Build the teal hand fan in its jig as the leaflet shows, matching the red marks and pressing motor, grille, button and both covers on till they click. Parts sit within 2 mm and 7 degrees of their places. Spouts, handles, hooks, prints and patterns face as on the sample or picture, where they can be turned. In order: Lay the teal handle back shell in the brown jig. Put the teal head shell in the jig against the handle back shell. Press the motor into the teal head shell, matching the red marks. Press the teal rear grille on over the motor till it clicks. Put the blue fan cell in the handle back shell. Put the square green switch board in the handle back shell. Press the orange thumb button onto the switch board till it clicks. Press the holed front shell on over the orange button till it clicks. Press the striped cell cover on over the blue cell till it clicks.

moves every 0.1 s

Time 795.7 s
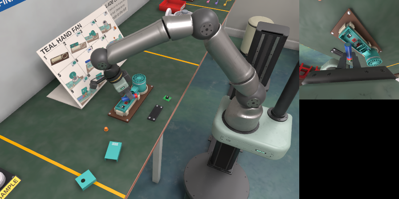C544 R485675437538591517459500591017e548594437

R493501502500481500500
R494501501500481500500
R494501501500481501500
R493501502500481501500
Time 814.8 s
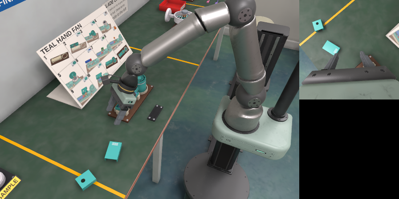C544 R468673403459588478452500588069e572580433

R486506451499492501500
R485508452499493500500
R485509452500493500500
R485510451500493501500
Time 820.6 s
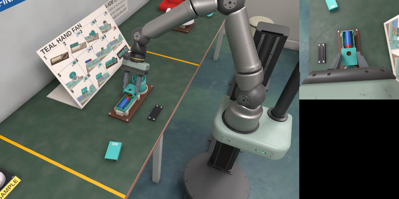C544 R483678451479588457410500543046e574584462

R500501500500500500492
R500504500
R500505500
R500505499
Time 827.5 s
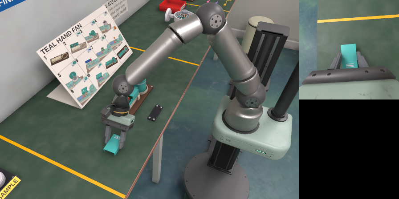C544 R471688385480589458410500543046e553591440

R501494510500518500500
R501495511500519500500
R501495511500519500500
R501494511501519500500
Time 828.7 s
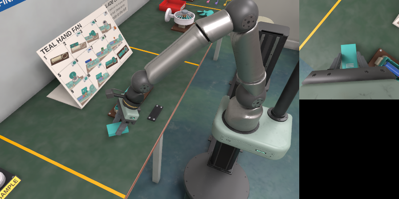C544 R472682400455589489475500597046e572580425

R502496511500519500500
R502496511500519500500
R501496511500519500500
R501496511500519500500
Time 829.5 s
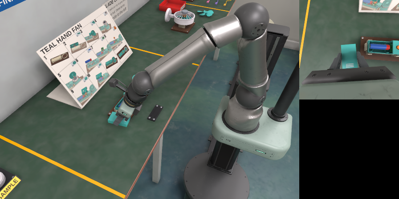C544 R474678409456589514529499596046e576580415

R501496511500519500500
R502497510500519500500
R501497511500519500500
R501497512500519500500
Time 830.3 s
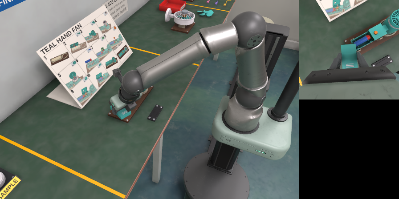C544 R475675419472589536579500561046e573584408

R502497511500519500500
R501498511501519500500
R501498511500519500500
R501498511500519500500
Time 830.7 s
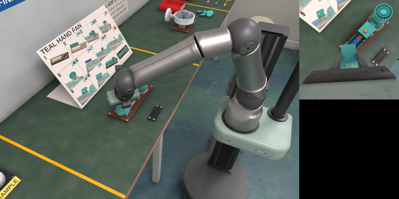C544 R475674424483589543593500536046e569587404

R501498512500519500500
R501498511500518500500
R501499511500518500500
R501499511500519500500
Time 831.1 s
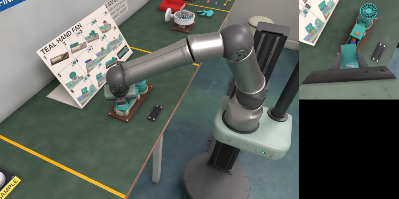C544 R476674429496589546600500508046e564590402

R501499511500519499500
R502499511500519500500
R501500511500519500500
R501501511500518500500
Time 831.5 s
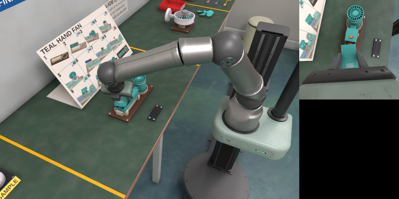C544 R476673434510589545598500478046e558594401

R501503510500517500500
R502504509500516500500
R501507507500512500500
R500509504500507500500
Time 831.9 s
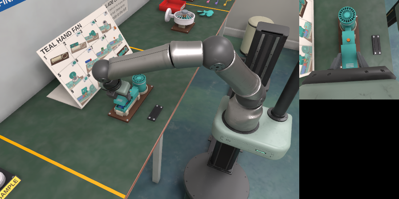C544 R477676437519589542591500458046e552598401

R500507502
R500505501
R500502500500500500500
hold
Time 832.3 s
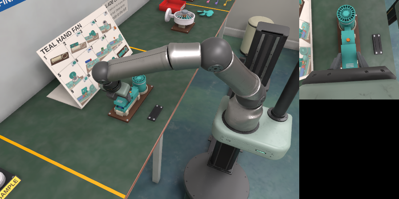C544 R477678438520589541590500457046e551599401

R500500500
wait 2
R500500500500500500492
R500502500
R500504500500500500504
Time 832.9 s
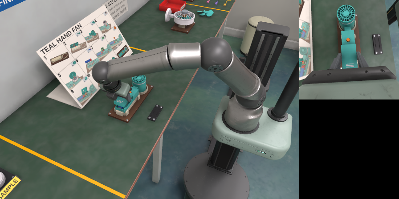C544 R477678438520589541590500457046e551599401

R500505500
R501505500
R501505501
R500505501
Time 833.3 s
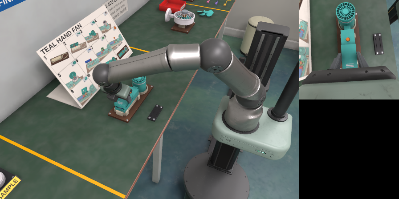C544 R477680438520589541590500457046e551600400

R500505501
R501505500
R500505500
R500505500
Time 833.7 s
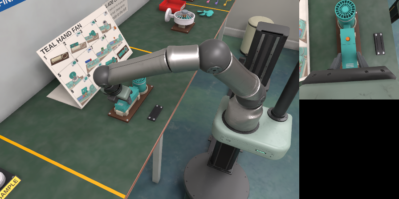C544 R477682438520589541590500457046e550601400

hold
R500503500
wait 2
R500506500
R500508500
R500511500
R500513500
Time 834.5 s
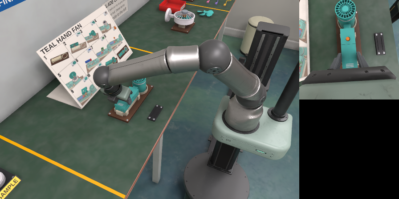C544 R477682438520589542590500457046e550601400

R500515500
R500517500
hold
hold
R500509500
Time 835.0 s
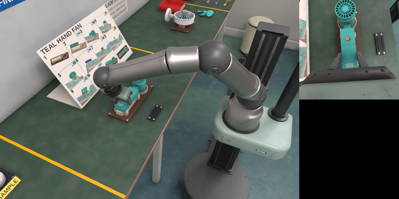C544 R477683438520588542590500457046e549601399

R500502500499500500512
R500500500
hold
hold
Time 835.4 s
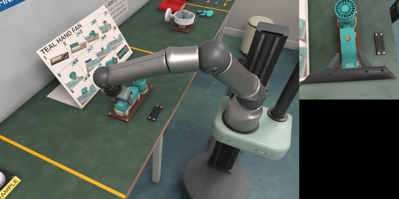C544 R477683438520589542590500457058e550601400

hold
hold
R500492500
R499482499
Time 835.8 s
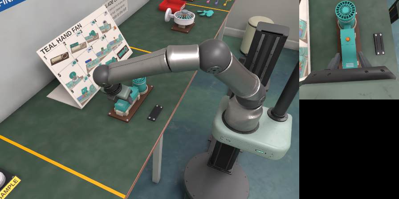C544 R477680438520589541590500457058e550600400

R498473496
R497468494
R497466493
R497469493
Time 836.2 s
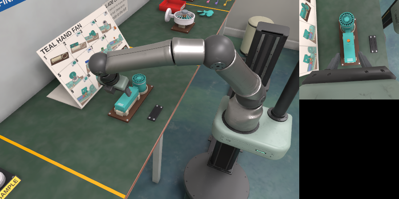C544 R476666435520589541590500457058e553598401

R497476494
R498483496
R499491498
hold
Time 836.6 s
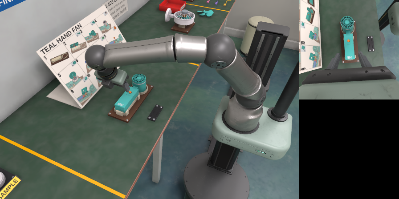C544 R475660434520589541590500457058e553597402

hold
hold
hold
hold
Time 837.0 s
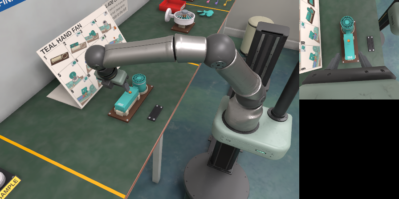C544 R475660434520589541590500457058e553597402

hold
hold
hold
hold
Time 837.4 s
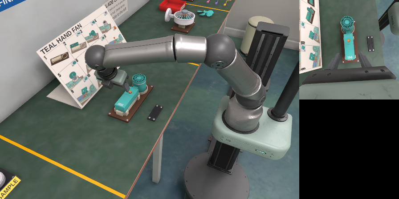C544 R475660434520589541590500457058e553597402

done
